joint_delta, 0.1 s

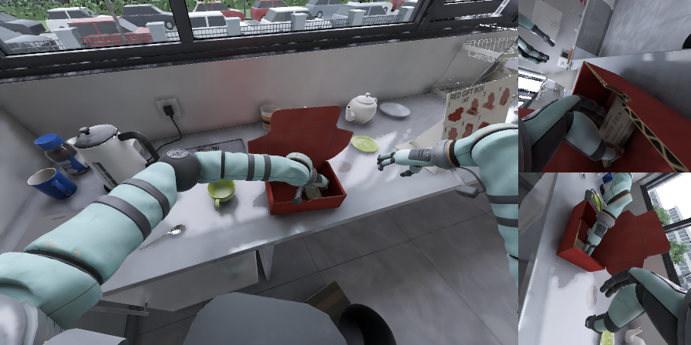R joints 32 51 3 104 102 -101 -18, 523 -325 1003, 35 -15 -93, 40 91 1, 43, tips 12 11 105, 18 67 106, 3 68 105. L joints 81 18 -82 75 66 -47 19, 531 -121 870, 34 8 -94, -26 97 -1, 46, tips 13 -11 105, 18 -71 105, 3 -68 104. Torso joints 258. Base. Head 8 42. Camera 132 10 1383, 66 10 -75, 14 -99 -2

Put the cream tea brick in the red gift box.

R501499500497500500498501t500500500i500500500m500500500 L499496498492504502493503t500500500i500497500m500497501 B500500500 E499500
